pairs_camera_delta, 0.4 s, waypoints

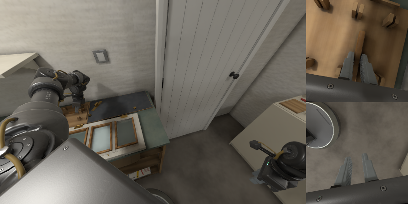R 416 306 414, 0 73 68, 79 -42 45, 22. L -592 63 795, -40 77 50, -37 -63 68, 15. Base. Head 29 43. Camera 617, 0 -73 -68

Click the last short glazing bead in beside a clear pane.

R: position x=+0 y=+0 z=+0 | L: position x=+1 y=-7 z=-6 grip=-15 | base forward=+0 left=+0 turn_left=+0.0
